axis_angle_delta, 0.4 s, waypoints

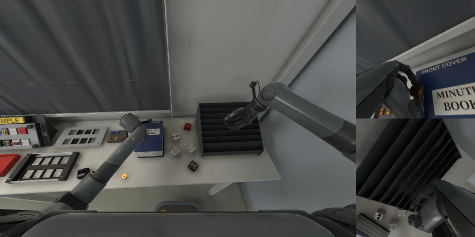R 500 -250 253, -3 87 -50, 2 -50 -87, 13, tips 17 32 123, 25 62 125, 6 61 125, -14 62 121. L 555 245 100, -1 -2 -100, -90 -44 2, 14, tips 17 -25 108, 26 -67 109, 6 -44 74, -13 -40 66. Base. Head 0 50. Camera 126 0 722, 64 0 -77, 0 -100 0

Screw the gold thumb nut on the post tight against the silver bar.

right position: 0.0 0.0 0.0; rotation: 0.11 -0.99 -0.01 0.1; gripper: 1.4; thumb: 0.0 0.0 0.0; index: 0.0 0.0 0.0; middle: 0.0 0.0 0.0; ring: 0.0 0.0 0.0
left position: -0.1 -0.1 0.2; rotation: 0.02 -0.02 1.00 24.5; gripper: 1.2; thumb: 0.0 0.1 0.0; index: 0.0 0.4 0.0; middle: 0.0 0.0 0.0; ring: 0.0 0.0 0.0
base: 0.0 0.0 0.0
